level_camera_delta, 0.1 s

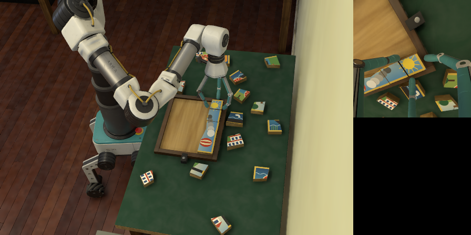R 22 1319 1095, -3 98 -18, 95 9 29, 60, tips 0 -37 200, 31 18 200, -32 18 200. Base. Camera 1354, -8 78 62, 99 10 0

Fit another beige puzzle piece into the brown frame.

R502488499500501500501t500500500i500500500m500499500 B500500500
